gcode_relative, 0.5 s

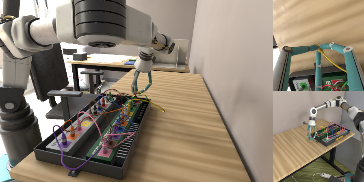R 560 -194 41, 2 37 -93, -5 -93 -37, 10, tips 0 -9 198, 11 6 199, -11 6 199. Base. Camera 187 -887 346, 44 82 -36, 89 -46 2

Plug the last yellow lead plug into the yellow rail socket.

G91 G1 X-6.2 Y-17.1 Z33.9 A-9.0 B-5.0 C-32.5 S0.0
M100 (thumb) 0.0 -1.6 0.4
M100 (middle) 0.1 1.0 0.9
